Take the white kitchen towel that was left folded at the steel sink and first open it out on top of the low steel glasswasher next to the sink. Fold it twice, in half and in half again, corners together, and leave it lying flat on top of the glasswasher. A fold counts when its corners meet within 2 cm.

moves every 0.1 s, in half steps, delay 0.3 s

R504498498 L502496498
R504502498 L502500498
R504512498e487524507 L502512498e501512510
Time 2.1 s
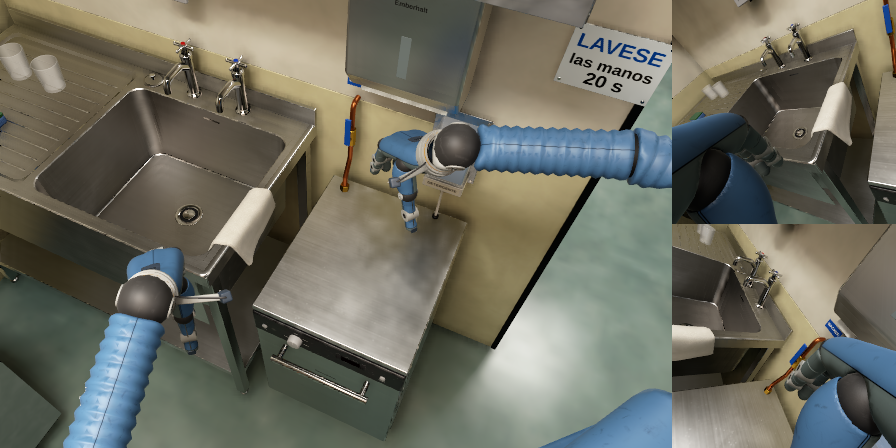C553 R539746458500600500465500594154t526483696i537667699m507668700r478668694e658664396 L425760391500600500535500406154t527517696i537333698m507332700r478331694e428704251

R502530498e488542505 L504528498e501528510
R502548498e487558507 L504548498e499546510
R502562498e487564509 L504560498e499552508
R502556498e487560507 L502556498e499552508
R504554498e488560505 L502552498e499550508
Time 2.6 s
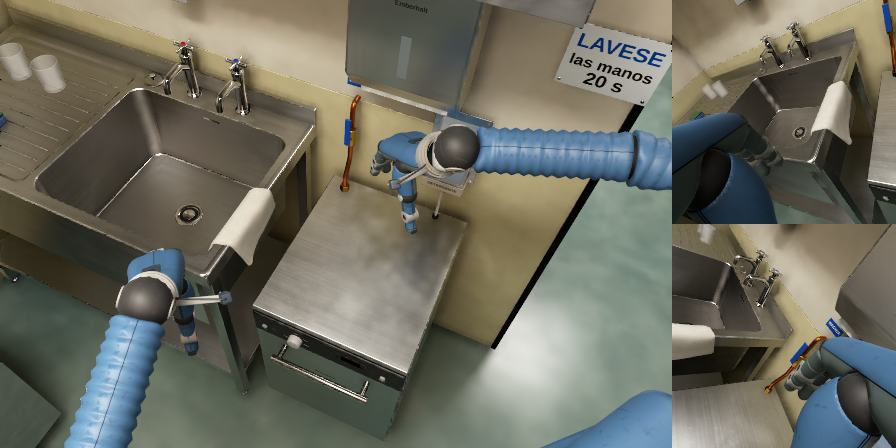C553 R540749458500600500465500594154t526483696i537667699m507668700r478668694e658668396 L425764391500600500535500406154t527517696i537333698m507332700r478331694e428708251

R504546498e488560505 L502544498e501548508
R504546498e488560505 L504546498e501548510
R502548498e487562507 L504548498e499548510
R502548500e487560507 L502548498e499548510
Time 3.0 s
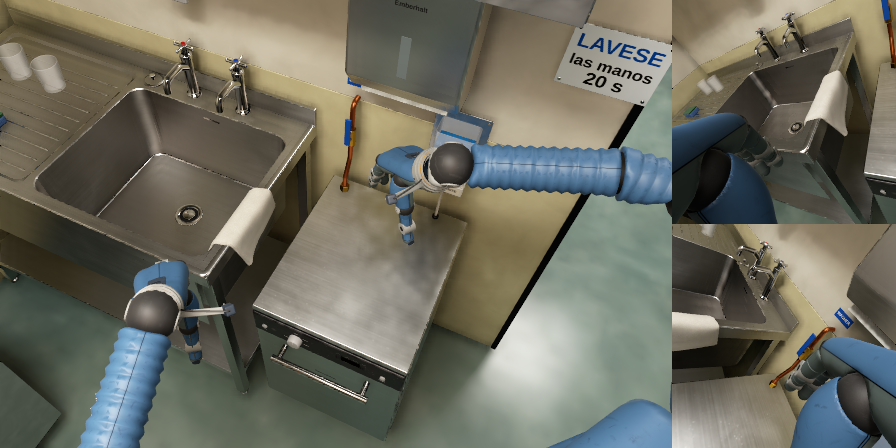C553 R539760458500600500465500594154t526483696i537667699m507668700r478668694e658678396 L425774391500600500535500406154t527517696i537333698m507332700r478331694e428718251

R502548498e488558505 L502546498e499546508
R504538498e490556503 L502536498e501544510
R504524498e490544501 L502522498e501532510
Re490528503
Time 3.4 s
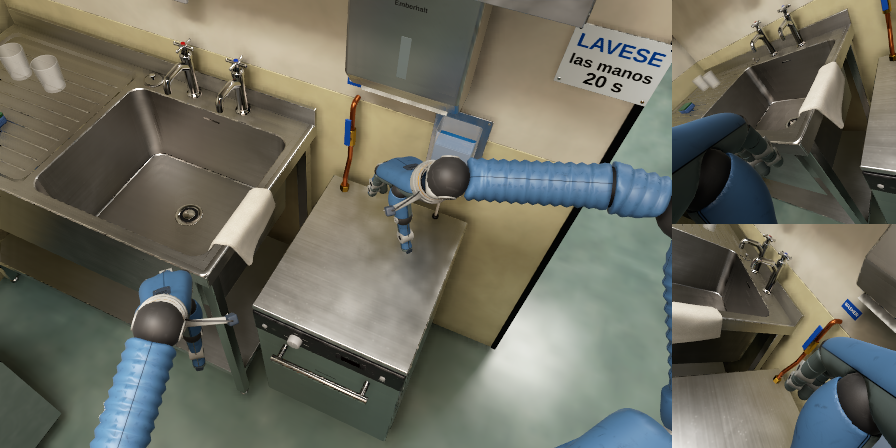C553 R539768458500600500465500594154t526483696i537667699m507668700r478668694e658685396 L425782391500600500535500406154t527517696i537333698m507332700r478331694e428724251

hold
R502496498
L504498498
hold
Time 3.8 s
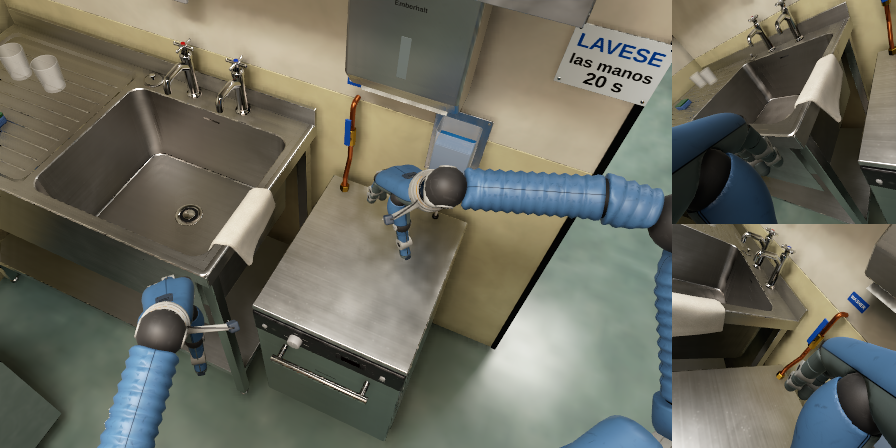C553 R539773458500600500465500594154t526483696i537667699m507668700r478668694e658691396 L425788391500600500535500406154t527517696i537333698m507332700r478331694e428731251

hold
Ri499500500m500497500
Ri496500500m500469498r500484502
Ri493500499m501431477r500434490
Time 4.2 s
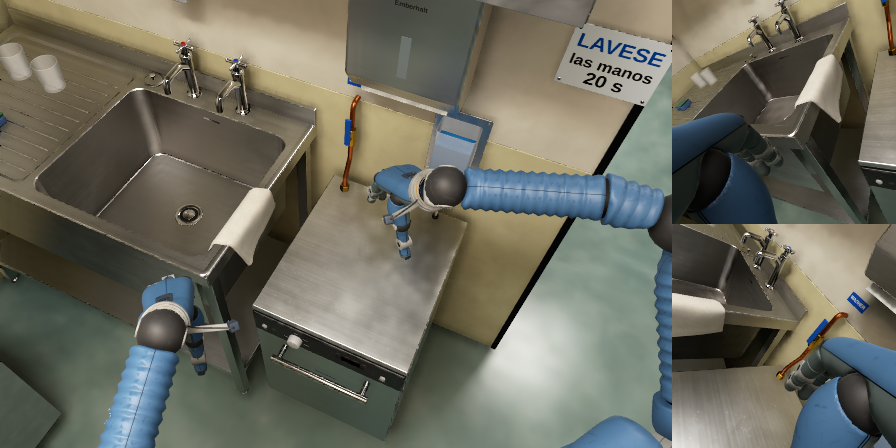C553 R539773458500600500465500594154t526483696i537667699m507668700r478668694e658691396 L425788391500600500535500406154t527517696i537333698m507332700r478331694e428731251

Ri492500499m503417440r502408454
Ri494501499m503443435r504426417
Rm502478456r504469430
Ri499500500m501495484
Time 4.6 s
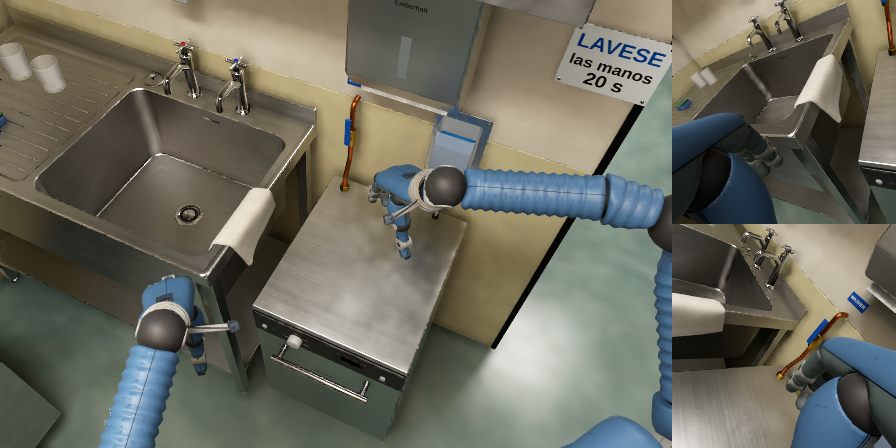C553 R539773458500600500465500594129t526483696i531666698m508609684r478616689e658691396 L425788391500600500535500406154t527517696i537333698m507332700r478331694e428731251

Rm501498490r500500491
Rm500500493
Li499500500m500503500
Rm500500499 Li497500500m500531498r500517502
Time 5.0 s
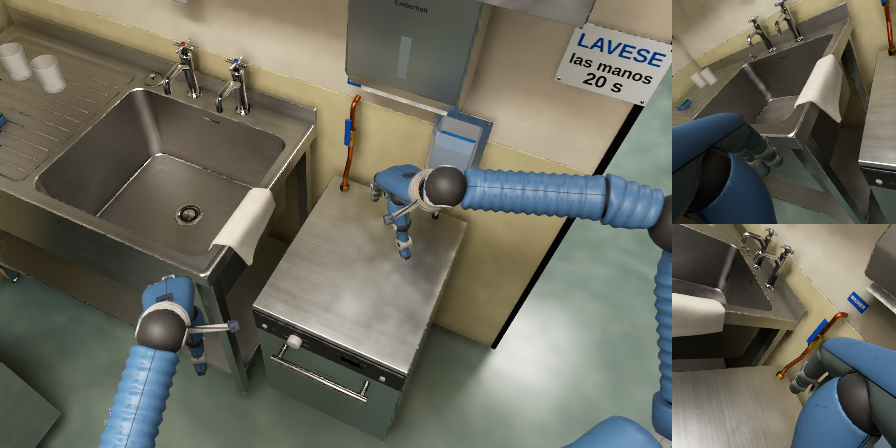C553 R539773458500600500465500594111t527482696i527668697m510570626r482565608e658691396 L425788391500600500535500406154t527517696i537333698m507332700r478331694e428731251

Li493500499m501569477r500566490
Li492500499m503583440r502592454
Li494500499m503557435r504574417
Li497500500m502522457r504531430
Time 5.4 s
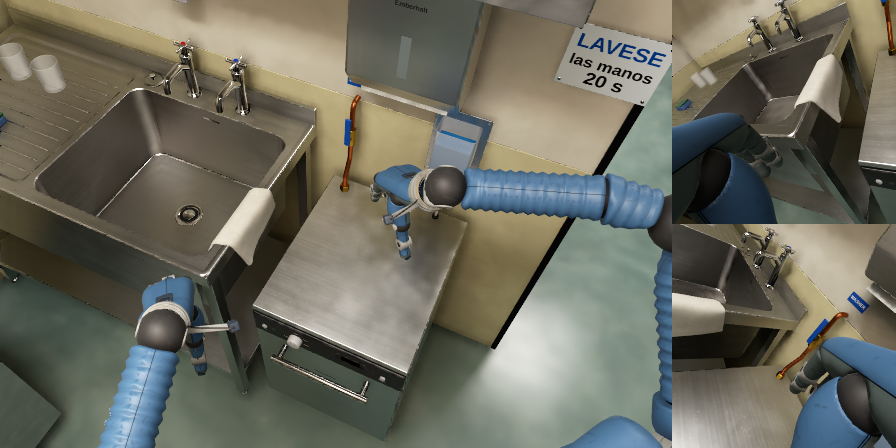C553 R539773458500600500465500594111t526482696i527667697m510570620r482565607e658691396 L425788391500600500535500406153t527517696i536333698m507344699r478337694e428731251

Lm501505484
Lm500502490r500500491
Rt500501500i500499500 Lt500499500m500500493
R496502504497500508500t500505501i500495501 L510500499503500494500t500495501i500504501m500500495
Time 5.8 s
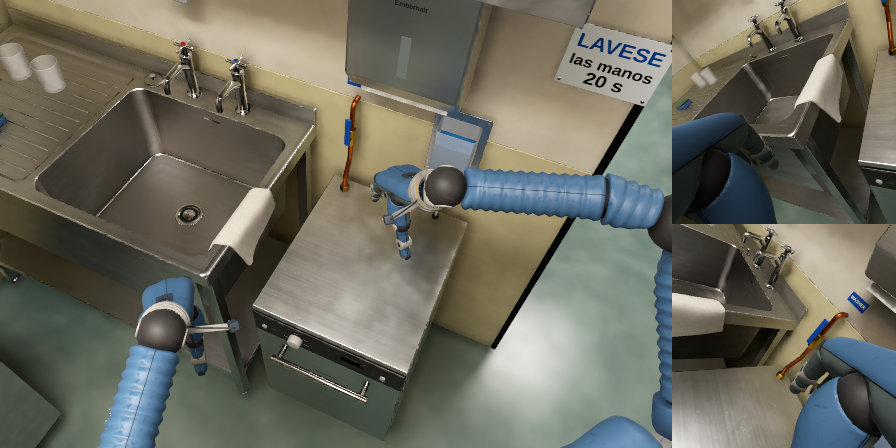C553 R539773458500600500465500594110t526482696i527667697m511570620r482565607e658691396 L425788391500600500535500406111t527518696i527333697m510429630r482436616e428731251

R483508513494502518500t500508502i500494502 L520504498507498485500t500492502i500505502
R472516522492504527500t500513502i500489502 L528508496512496475500i499510502
R466520525491504533500t500503501i500491502m500500499r500500499 L532508497515496471500t500495501i499509501
R464522525491504535500t500506502i500488502m500500496r500500496 L534510497515496469500t500491500
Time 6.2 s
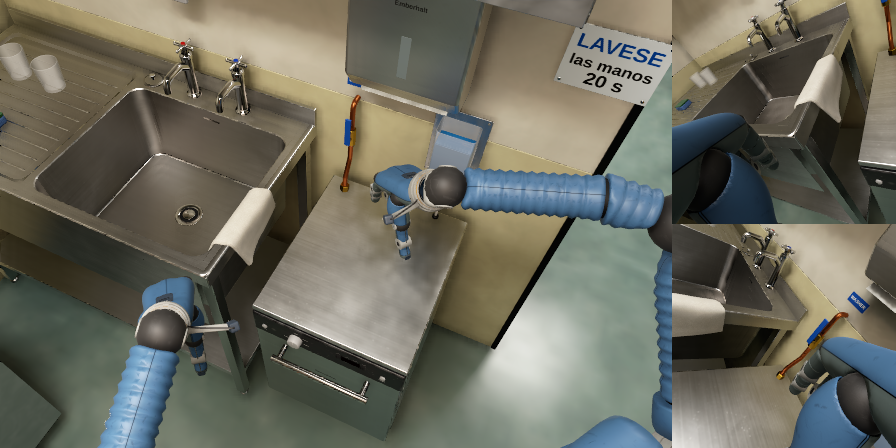C553 R539773458499600500465500594108t526484696i527665698m511570620r482565607e658691396 L425788391501600500535500406108t527516696i527335698m510430620r482436607e428731251

R464522525491504535500t500501500i499496500m499500500r500500499 L534510497515498469500i500504500
R466522525491504535500t500505499i500493499m500500501r500500501 L536512497513496467500i500504500
R464522525491504535500t500504498i500495498m500500502 L534512497513496467500t499493499i500505500
R466524525491504537500t500506499i500492499 L534512497513496469500t500489500i500511500
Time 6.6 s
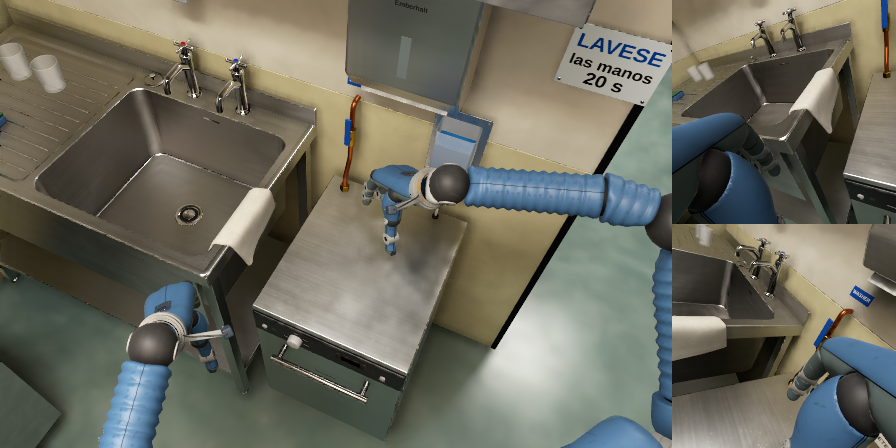C553 R532777462483598494467499594092t527493699i527652701m511570618r482565605e662697401 L431790391516598508537501407092t527506700i526346700m510430620r482436607e426739246

R464524525491504537500t500510500i500489500 L534512497515496469500t500498500i500502500r500500499
R466524525491504535500t500511500i500487500 L536512497515496469500t500492501i500509501m500500497r500499496
R464524525489504535500t500510500i500489500 L536514497515496469500t500494500i500506500m501500500r500499500
R462524525491504535500t500510500i500489500 L536514497513498469500t500491499i500509499m500500501r500500501
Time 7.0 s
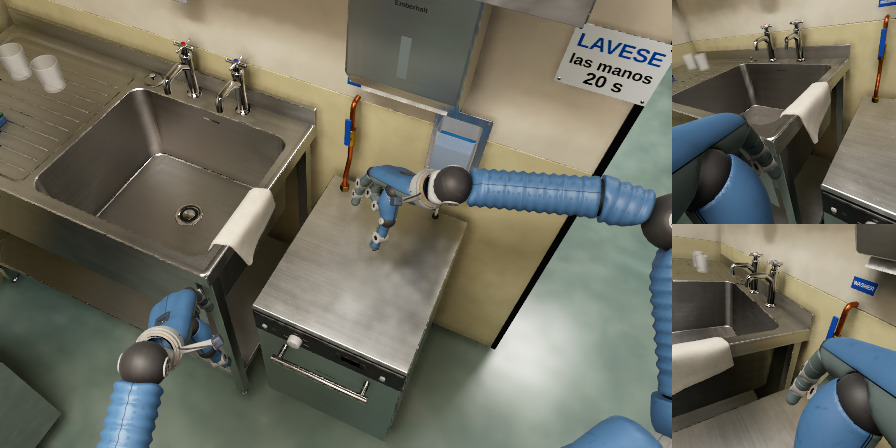C553 R524781467463592489469499595080t527500698i527643699m510570619r482565606e665705407 L438792391534593516539501408077t526495698i526354700m510430620r482436607e425748242

R462526527491504537500t500510500i500494500 L534514497515498469500t500493499i500508499
R464526525491504535500t500510500i500489500 L534514497515496469500t500491500i500511500
R464526525491506535500t500510500i500494500 L536514497515496469500t500499500i500502500
R462526523491506535500t500510500i501488500 L536516497513496469500t500492500i501508500m500500497r500500498
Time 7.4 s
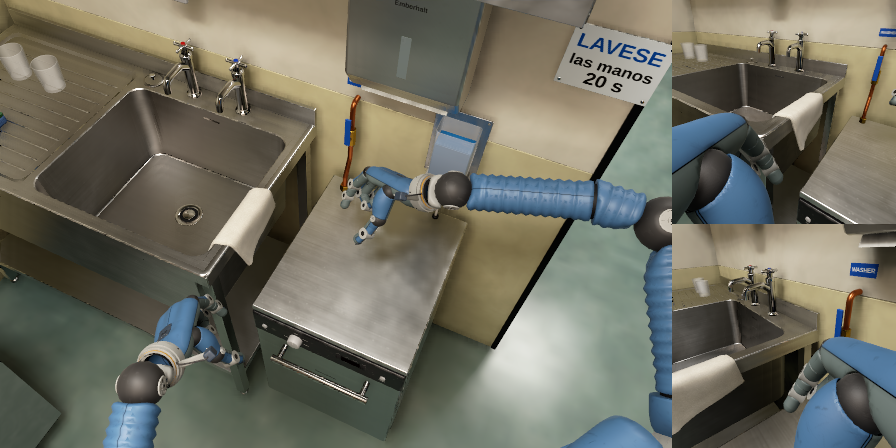C553 R516785471445582484471499596059t527514698i527627700m510570619r482565606e667714412 L445795392550583525541502409064t527487698i526364700m511430619r482435606e425757237

R462528523491506535500t500510500i500495500 L536516499513496469500t500498500i500504500m501500500r500500501
R462528523491504533500t500511500i501488500 L536516501513496471500t500490500i500512500m500500501r500500501
R462528523491504531500t500512500i500494500 L536518503512498473500t500489500i500511500
R460528523491504529500t500513500i500495500 L534518505512498475500t500489500i500505500
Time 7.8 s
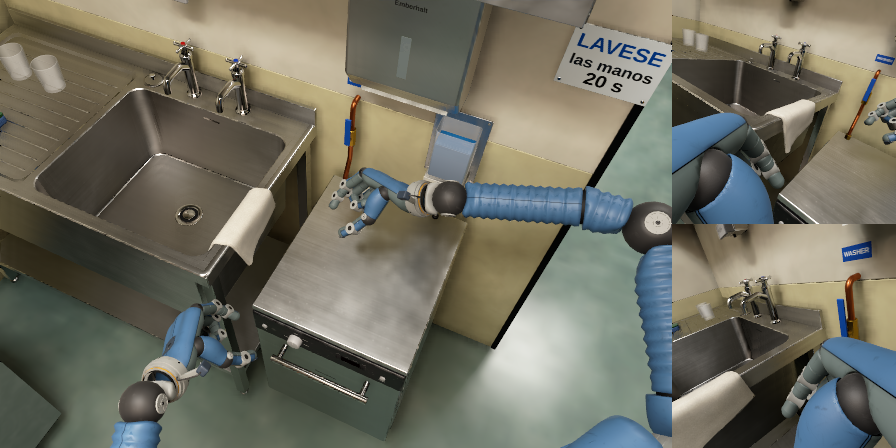C553 R508790476428566481474499597038t527528698i528615700m510570619r482565606e666726418 L452797392565568533544502410050t527478698i527374700m510430618r482435605e426768231

R460528523494504528500t500506500i500495500 L532520505512498475500t500492500i500505500
R462528525494504526500t499505500 L532520507512496477500t500496499i500508499m500500498r500500498
R462526525496504526500t500506499i501493499m500500498r500500498 L531520509510496479500t501488498i502518497m500500495r500500495
R462526525496506524500t501513497i502489497m500499495r500500495 L531518511510496481500t500496500i500503500m500500501r500501500
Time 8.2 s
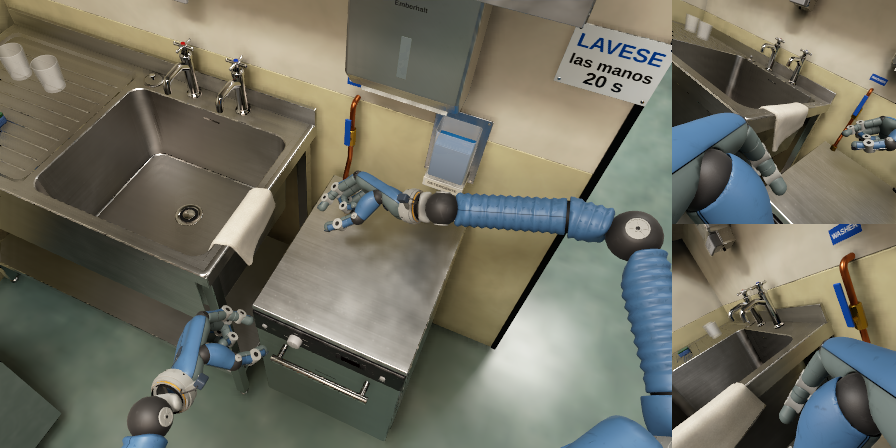C553 R500794480417552479476500597019t527543698i528608700m510570619r482565606e664742423 L458800394575554538545501411034t527467698i527384700m511430619r482435607e427772229

R462528525496506522500t500500499i499500500m500500501r500500501 L529520513510498481500t499502501i499494501r500500503
R464526523496506520500t500496501i499504501 L527520512509498483500t499505501r500500503
R468524521496504520500 L523518512507498485500
R470522520496504518500t500498501 L521516510507498487500
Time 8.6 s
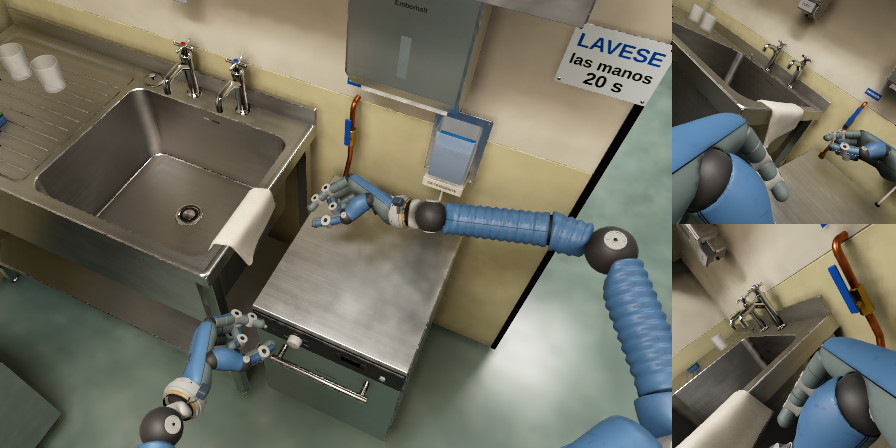C553 R493798484411541479477500597007t527551697i529599699m511570617r482565604e661756425 L463803396580543543547501412019t527458697i528396698m511431616r482436604e427773229

R472520520497504516500 L519516510505498488500
R470520518497504516500 L521516512505496488500
R468522517499504516500 L521516512505496488500e489486539
R466524517499504516500 L523516514507496487500
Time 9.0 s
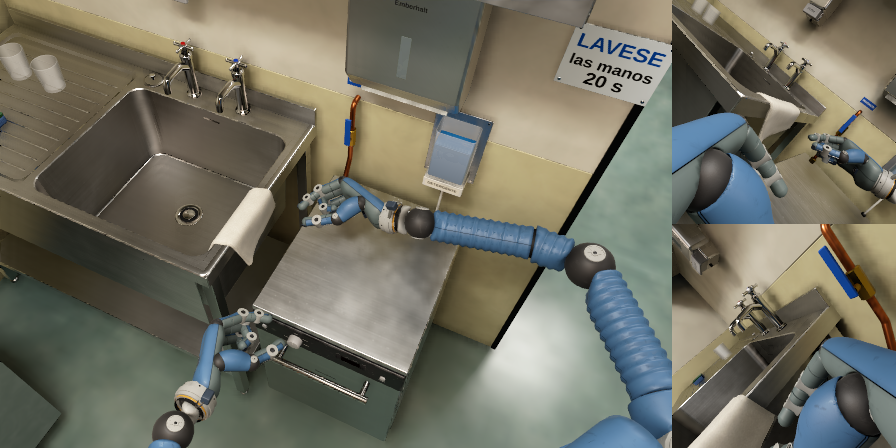C553 R486803489407530479478500598014t527547698i529603700m511570620r481565607e654774424 L468807399584531545547501412028t526463698i527388700m511430620r482435607e425767234

R466526519497506516500 L523518514507498487500
R462524521496506518500 L525518516509498485500
R462526523496506518500 L525520516509498485500
R462528523496506518500 L527522518509496483500
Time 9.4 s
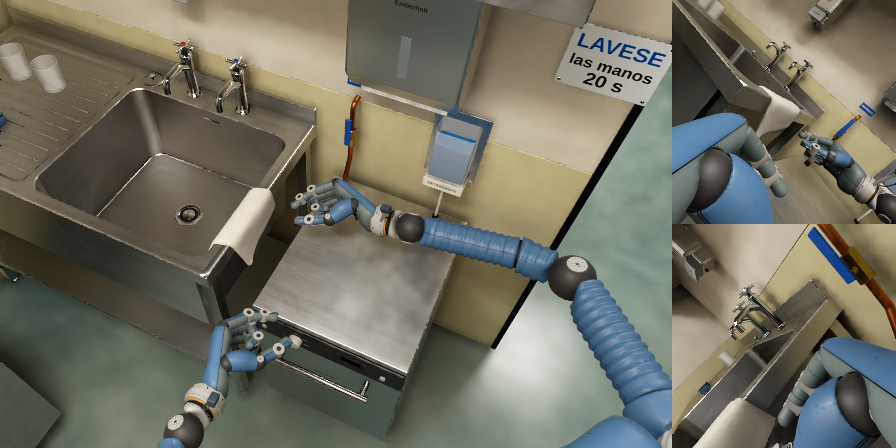C553 R480808492405522479479500598014t527547698i529603700m511570620r481565607e646785422 L471811402585523548549501413028t526463698i527387700m511430620r482435607e424765239

R466526519497504516500 L523518516507496485500
R477514510 L517510509
R490504503499504506500 L508502503
Rm499500500
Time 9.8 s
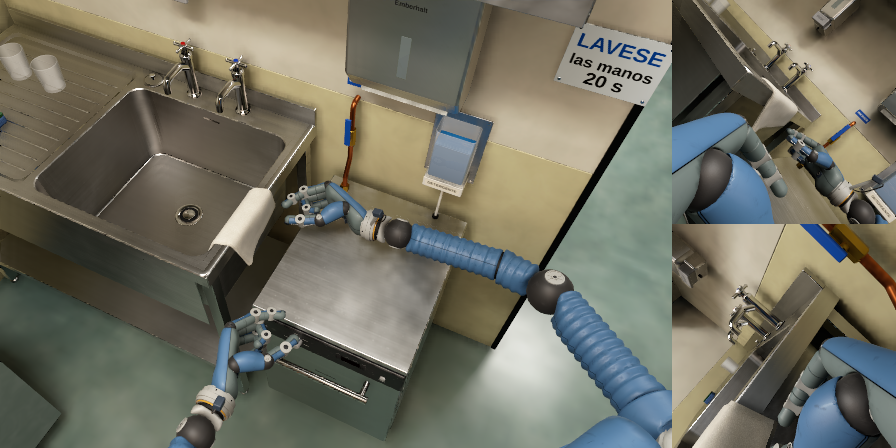C553 R474812496403513480480500598014t527547698i529603700m511570620r481565607e636791418 L475814405586514549549501413028t526463698i527387700m511430620r482435607e423766245

R502494496 L504494498500500500500
hold
Ri501500500
hold
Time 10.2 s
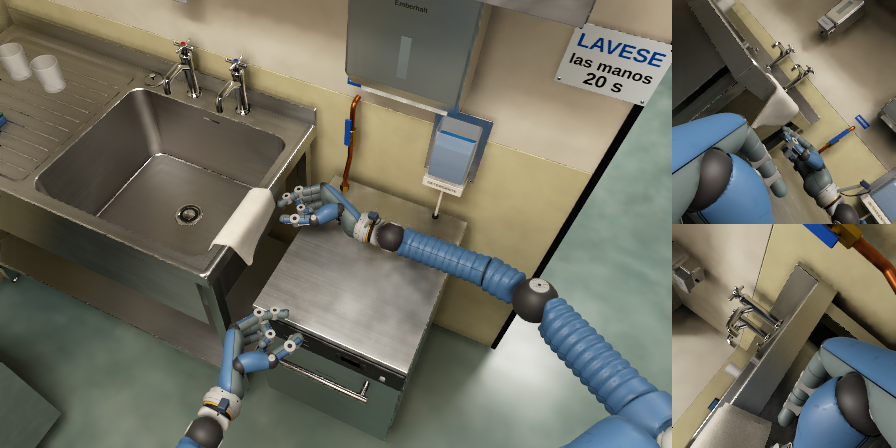C553 R471814498402508481481500598014t527547698i529603700m510570620r481565607e630794415 L477815406586509550551500414028t526463698i527387700m511430620r482435607e422767248

hold
R505494492 L504494498
R507494491 L504492498
hold
hold
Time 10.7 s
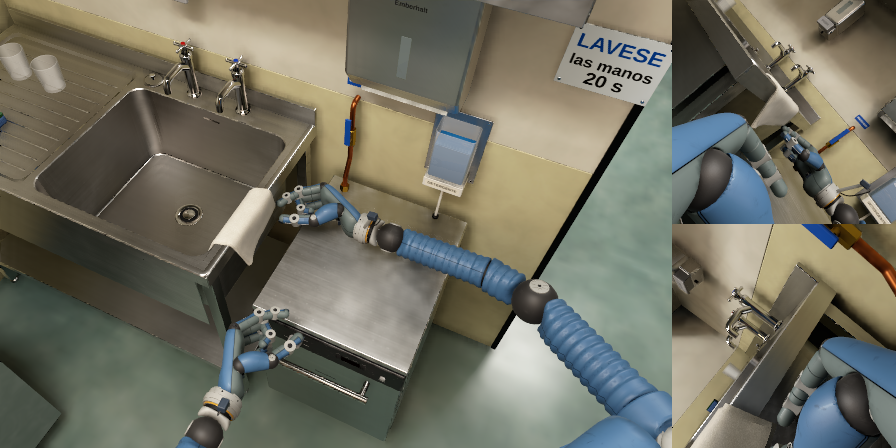C553 R471814498402508482482500598013t527547698i530603700m510570620r481565607e629795415 L477815406586509550551500414028t526463698i527387700m511430620r482435607e422767248

R504496496
hold
Rm499500500
Rt500501500
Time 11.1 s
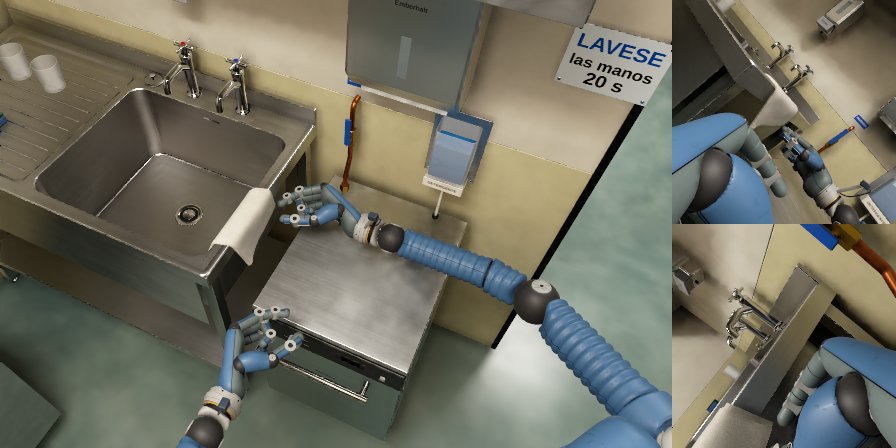C553 R471813498402508482482500598013t527547698i530603700m510570620r481565607e631796415 L477815406586509550551500414028t526463698i527387700m511430620r482435607e422767248

R500498496504504498500
R496500498506506497500t500502500
R492504499508506497500t500505499i501497499m500500498r500500498
R492502499508506497500t500501500i501501500m499500500r500499500
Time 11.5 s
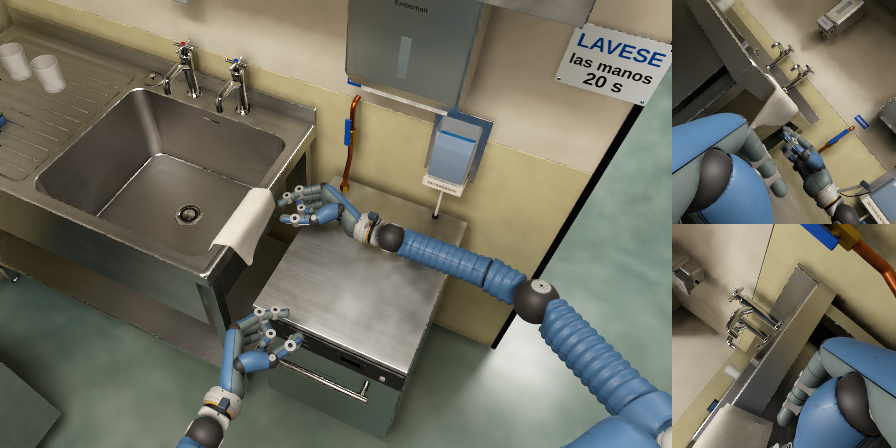C553 R471813498402508482482500598013t527547698i530603700m509570620r481565607e631795415 L477815406586509550551500414028t526463698i527387700m511430620r482435607e422767248

R494504501510506499500t500503499i501498500m499500499r500500499
R496500502510508499500t500499500i500503501m499500501r500500501
R496502502508508499500t500503499i500499499m500500499r500500499
R492502499506506499500t500499500i500501500m500500501r500500501
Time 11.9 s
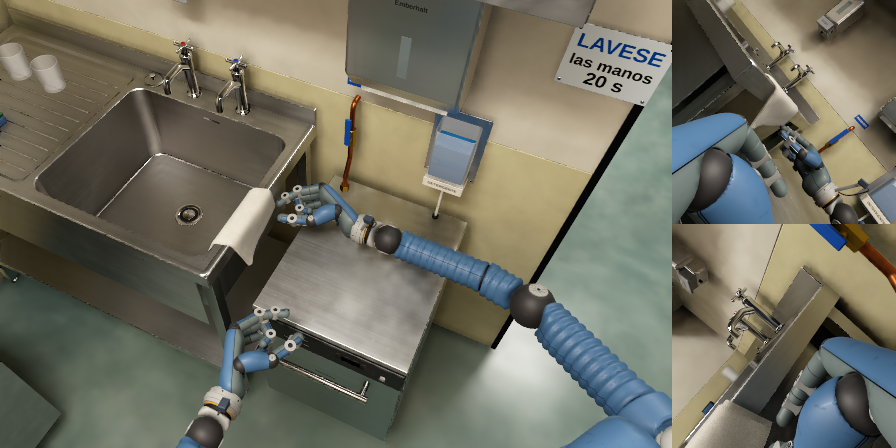C553 R469814499402512486485494599009t527551698i531601700m508570619r482564606e628799413 L477815406586509550551500414028t526463698i527387700m511430620r482435607e422767248

R490500499t499501500i500499500m499500500
R492498499502502500500t500507499i501494499m499500497r500501497
R492496499t500500501i501498501m499500500r500500501
R492496497t500499501i500499501r500500501
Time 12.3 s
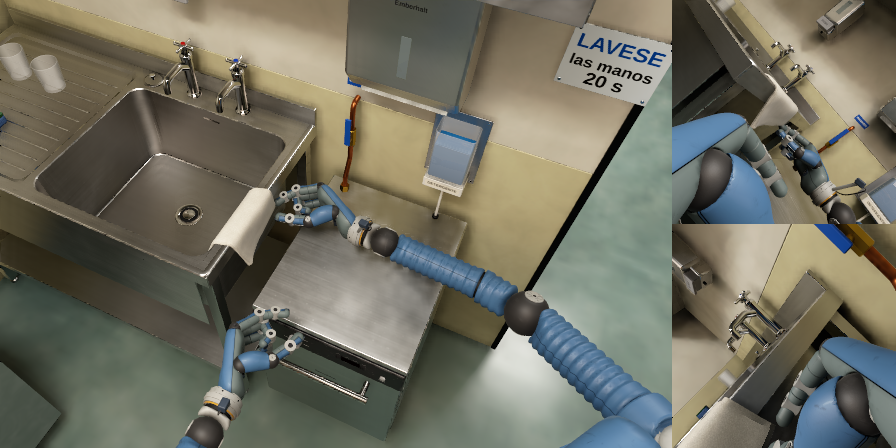C553 R468815500402514490488490599008t527551697i532601699m508570619r481564606e626803411 L477815406586509550550500414028t526463698i527387700m511430620r482435607e422767248

R490498497i499504501m500500502
R492496499t500504499i499497499m501500499r500500499
R492496499t500501500i498499500m501500501r501500500
R492496497t500504499i499495499m501500499r500500499
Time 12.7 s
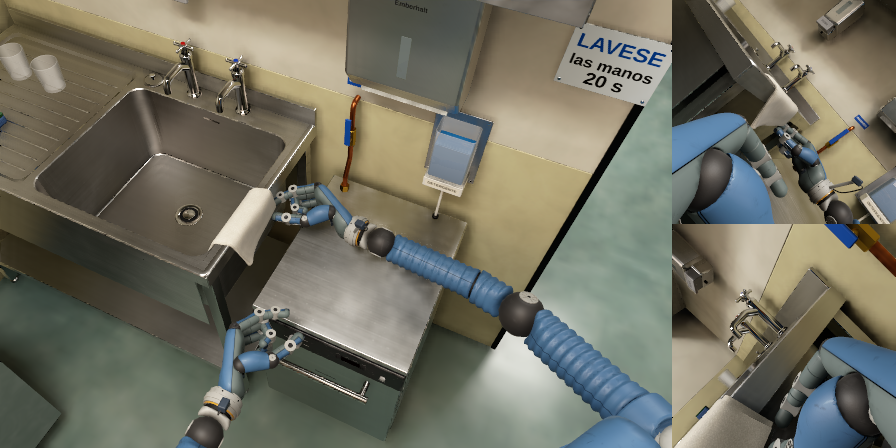C553 R465815500402514490488489599006t527553698i532599700m507570619r481565606e622802410 L477815406586509550551500414028t526463698i527387700m511430620r482435607e422767248

R492496497t500499500i499498500m501500501r500500501
R492498497t500504499i500497499m501500499r500500499
R492496497t499499501i499501501m500500501r500500501
R494494496t500501500i500499500r499500500e450474476
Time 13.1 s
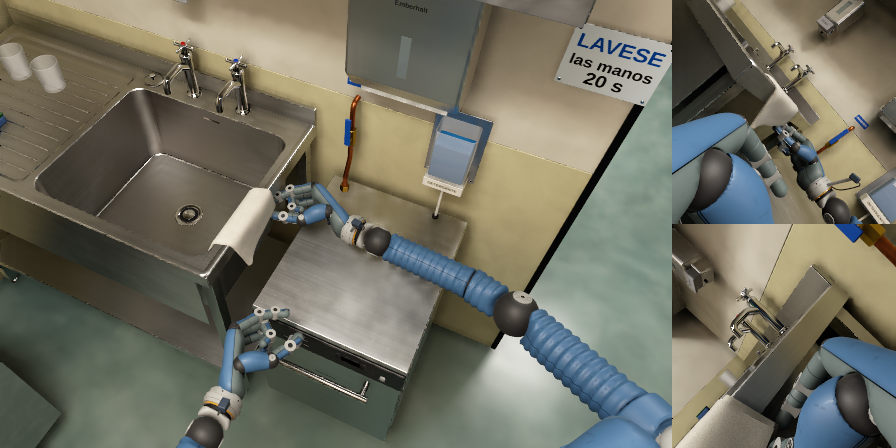C553 R463815501401514490488490599002t527556697i531596700m509570619r482565606e618799408 L477815406586509550551500414028t526463698i527387700m511430620r482435607e422767248

R497490494t501507498i501492498m501500497r500500497e458478478 Le499500512
R501486492t500501500i499499500m501500500r500500501
R503486490t500503499i499497499m501500499r500500499
R505486488t500503499i499497499m501500495r500500495
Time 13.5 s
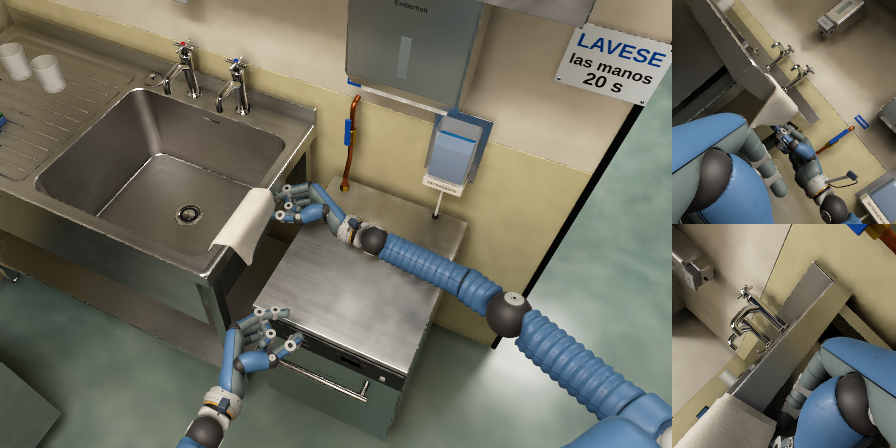C553 R461816502401514490488490599000t527556697i531595700m509570619r481565606e612796406 L477815406586509550551500414028t526463698i527387700m511430620r482435607e422766248

R507484489t500503499i500497499r500500495
R507482487t500501500m500500495r500500495
R507484487t500499501i500501501m500500495r500501495
R507484489i500502501m500500495
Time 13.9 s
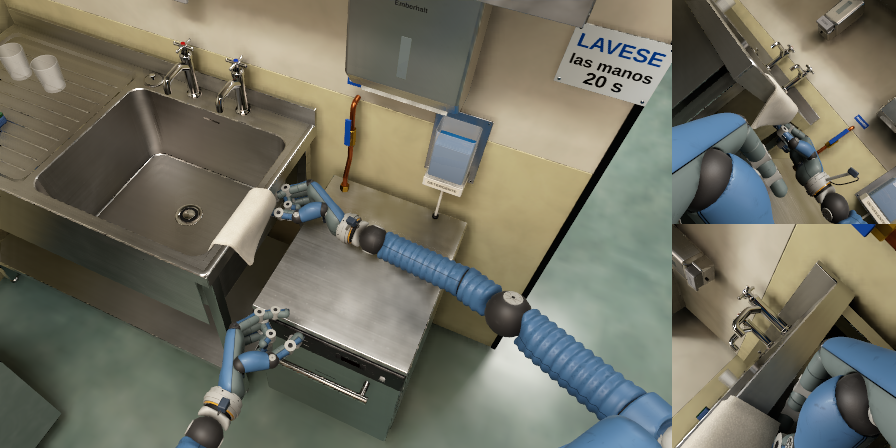C553 R460814502401514490489490599000t527562696i530590698m511570614r481565602e611794406 L477815406586509550550500414028t526463698i527387700m511430620r482435607e422767248

Rt500499501m500500495r500501496
Rm500501498r500501498
R507494491t500499501i500502501m500500502r500501501
Rm500500504r500500504
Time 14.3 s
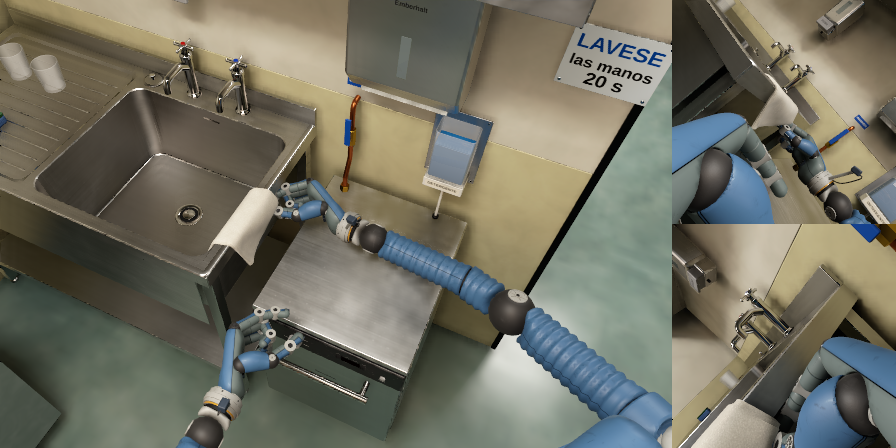C553 R460812501401514491489490599000t527561697i530590699m511570608r481566596e614794407 L477815406586509550550500414028t526463698i527387700m511430620r482435607e422767248

Rt500495501i499504501m500496508r500497511
Rm500497507r500499509
Ri499503500m500499505r500500506
Ri500503500m500501503r500500502
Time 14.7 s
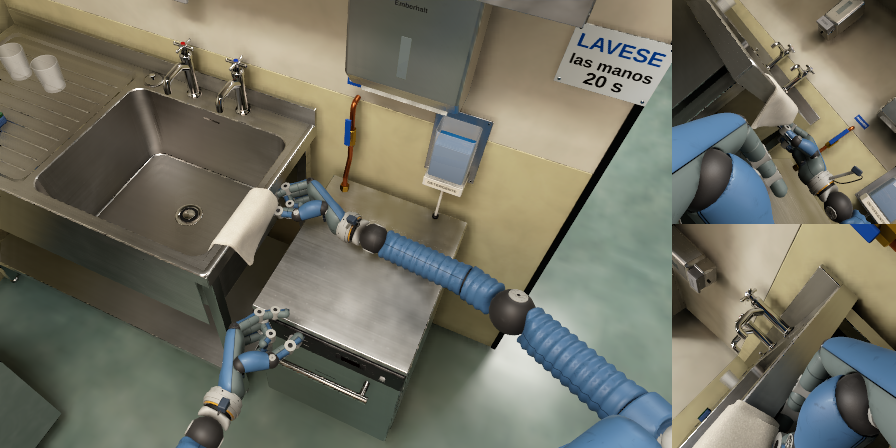C553 R460812501401514490489490599000t527559698i530592700m511570610r481566598e614795407 L477815406586509550550500414028t526463698i527387700m511430620r482435607e422767248

Ri499503501m500501502
Ri499504501m500502502
Rm500502502
hold
